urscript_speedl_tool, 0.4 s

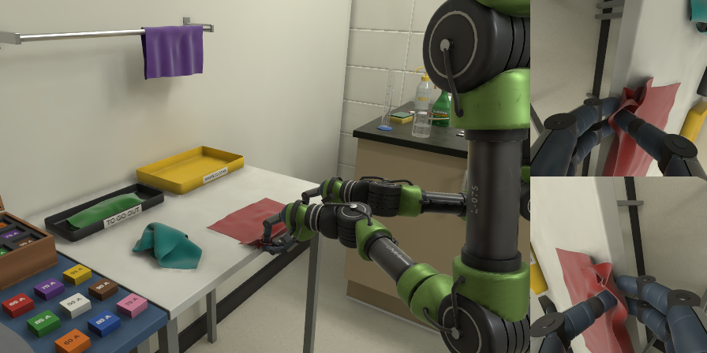R 122 539 1081, -58 71 40, 53 70 -47, 0, tips 0 -7 141, 12 6 144, -12 5 143. L 20 538 932, -58 71 40, -63 -70 33, 0, tips 0 4 144, 12 -7 148, -12 -6 148. Base. Camera 549, 1 37 93, 100 -2 0

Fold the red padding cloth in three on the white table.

speedl(in_tool([-0.001, 0.002, 0.000, 0.00, 0.00, 0.00]), a=5) # right
rq_move(255) # right
set_thumb([0.000, 0.000, 0.000]) # right
set_index([0.000, 0.000, 0.000]) # right
set_middle([0.000, 0.000, 0.000]) # right
speedl(in_tool([0.000, -0.002, -0.002, 0.00, 0.00, 0.00]), a=5) # left
rq_move(255) # left
set_thumb([0.000, 0.000, 0.000]) # left
set_index([0.000, 0.000, 0.000]) # left
set_middle([0.000, 0.000, 0.000]) # left
set_base([0.000, 0.000, 0.000])
